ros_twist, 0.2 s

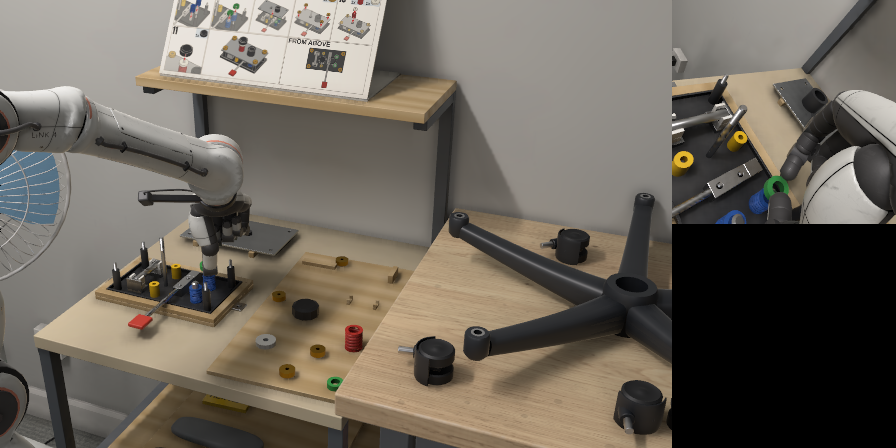R 594 -10 59, 4 3 -100, 83 56 4, 7, tips 25 45 154, 25 84 156, 9 63 91, -14 59 82, -31 59 74. Base. Camera -494 -785 785, 81 39 -44, 43 -90 1

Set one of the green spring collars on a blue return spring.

twist: {linear: {x: 0.000, y: 0.000, z: 0.000}, angular: {x: 0.00, y: 0.00, z: 0.00}}
gripper: {position: 0.000}
thumb: {thumb_x: 0.000, thumb_y: 0.000, thumb_z: 0.000}
index: {index_x: 0.000, index_y: 0.000, index_z: 0.000}
middle: {middle_x: 0.000, middle_y: 0.000, middle_z: 0.000}
ring: {ring_x: 0.000, ring_y: 0.000, ring_z: 0.000}
little: {little_x: 0.000, little_y: 0.000, little_z: 0.000}
cmd_vel: {linear: {x: 0.000, y: 0.000}, angular: {z: 0.00}}
